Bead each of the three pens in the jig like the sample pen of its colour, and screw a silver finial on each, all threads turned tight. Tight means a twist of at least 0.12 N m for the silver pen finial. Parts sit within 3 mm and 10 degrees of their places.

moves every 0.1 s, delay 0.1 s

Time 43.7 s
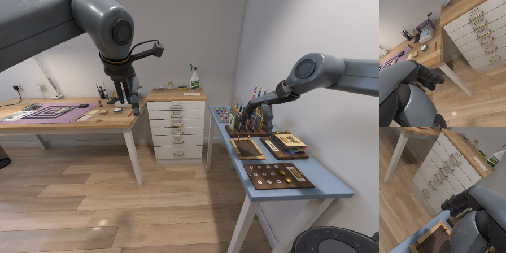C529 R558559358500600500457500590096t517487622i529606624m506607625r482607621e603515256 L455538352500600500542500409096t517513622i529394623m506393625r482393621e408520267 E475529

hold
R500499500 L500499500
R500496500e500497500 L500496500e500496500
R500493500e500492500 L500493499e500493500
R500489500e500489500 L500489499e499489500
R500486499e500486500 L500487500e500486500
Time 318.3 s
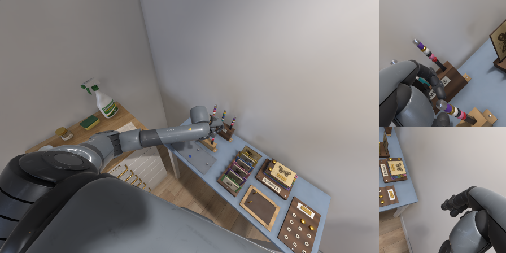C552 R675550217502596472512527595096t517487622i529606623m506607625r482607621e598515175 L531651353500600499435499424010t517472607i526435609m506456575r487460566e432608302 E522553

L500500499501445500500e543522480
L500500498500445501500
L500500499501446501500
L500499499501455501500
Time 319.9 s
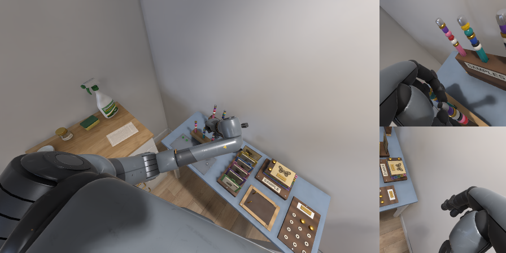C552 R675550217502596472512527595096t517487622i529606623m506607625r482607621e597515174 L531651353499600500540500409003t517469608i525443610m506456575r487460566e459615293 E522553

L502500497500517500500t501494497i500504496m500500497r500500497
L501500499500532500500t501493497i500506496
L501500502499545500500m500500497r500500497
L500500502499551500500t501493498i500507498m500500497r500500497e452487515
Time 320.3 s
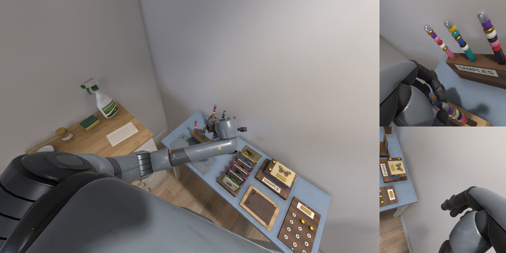C552 R675550217501596472512527595096t517487622i529606623m506607625r482607621e597515175 L531651353499600500506500400002t517468607i525444608m506456572r487460563e446614296 E522553

L501499501500552499500m500500497r500500497
L502500501500552499500m500500497r500500497
L502500500499552500500m500500497r500500497e468470526
L502500500499552500500
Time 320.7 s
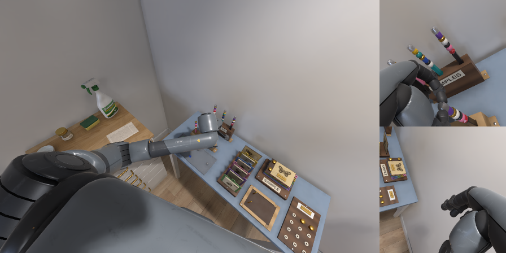C552 R675550217502596472512527595096t517487622i529606623m506607625r482607621e597515175 L532652353499600501435500424001t517468607i525444609m506456568r487460560e430605305 E522553

L502500500499552499500t501493497i500507496m500500497r500499498
L501500501499551499500
L500500501499549500500
L501500500499549500500m500499498r500498499
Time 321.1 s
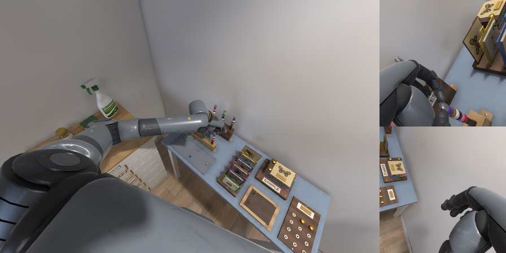C552 R675550217502596472512527595096t517487622i529606623m506607625r482607621e597515174 L533652353499600501400499491001t517468607i525444609m506456565r487459557e429588319 E522553

L502499499499550500500
L502499498499551500500
L502499498499552500500
L501499498499552500500
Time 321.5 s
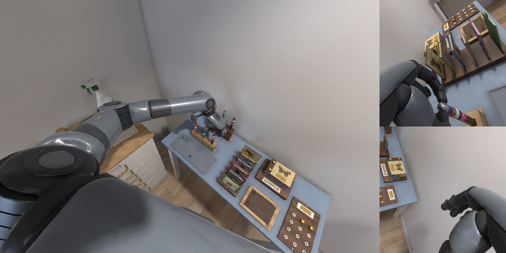C552 R675550217502596472512527595096t517487622i529606623m506607625r482607621e597515174 L533652352500600501421500561002t517468607i525444609m506455563r486457556e445583326 E522553

L500499497500551501500
L500499498500535501500
L500499499499515501500
hold
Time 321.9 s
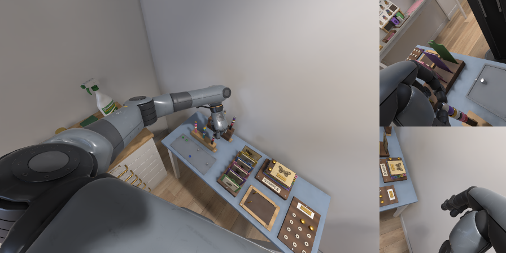C552 R675550217502596472512527595096t517487622i529606623m506607625r482607621e597515174 L533652352501600500468500595002t517468607i525444609m506455563r486457556e460581326 E522553

L499499500
hold
hold
hold
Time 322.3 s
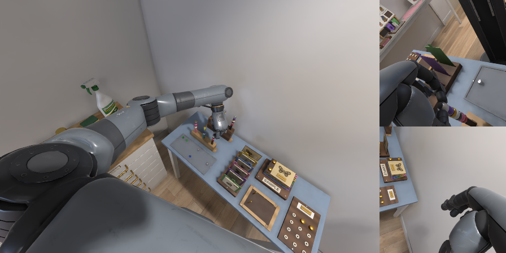C552 R675550217502596472512527595096t517487622i529606623m506607625r482607621e597515174 L534652352501600500469501595002t517468607i525444609m506455563r486457556e462580326 E522553

L501499500501499500500t501496498i500504498
Lt500499500i500501500
L499500502500498500500t500501500i500499500
L499500503500493500500t500502500i500498500
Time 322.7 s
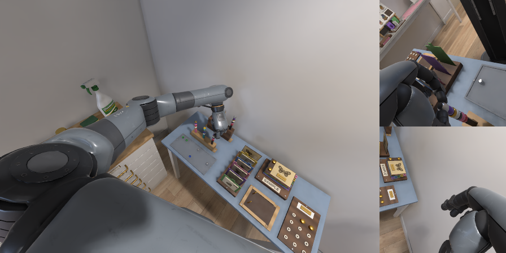C552 R675550217502596472512527595096t517487622i529606623m506607625r482607621e597515175 L534652352500600500468500595003t517468608i525444609m506455563r486457556e461580327 E522553

L499501503500475500500t500502500i500498500
L498501502500457500500t500503500i500497500
L497500501500449500500t500504500i500494500m500501503r500501503e444509494
L497499501500447499500t500502500m500502507r500501505
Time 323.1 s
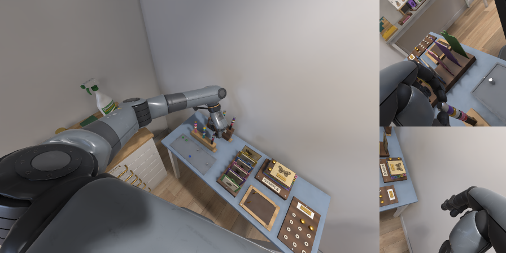C552 R675550217501596472512527595096t517487622i529606623m506607625r482607621e597515174 L533652353499600501430499572007t517471608i525440609m506455563r486457556e444584325 E522553

L497500500500448499500m500501508r500501505
L498500499500450499500m500500506r500501505e462517480
L500500499500451499500t500499500m500499505r500501505
L500500499501451499500r500501504e483531472
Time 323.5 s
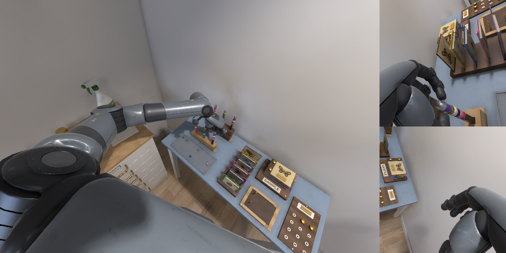C552 R675550217502596472512527595096t517487622i529606623m506607625r482607621e597515175 L532652353499600500400499504010t517473608i525436609m506456572r487459563e428590318 E522553

L500499498501450499500m500500502
L499500498501448499500
L499500499501446499500
L499500499501446500500
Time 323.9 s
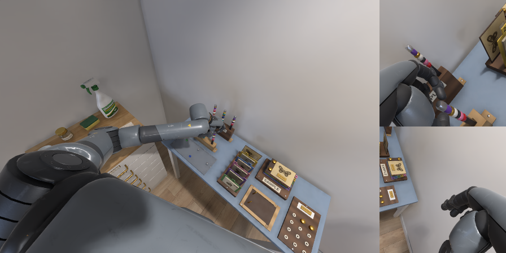C552 R675550217502596472512527595096t517487622i529606623m506607625r482607621e597515175 L532651353500600499425499434010t517472608i526436609m506456575r487460566e430605304 E522553

L500500498501446501500
L500500498501445501500
L500500499501445501500e551513484
L500500499501446501500e551503493
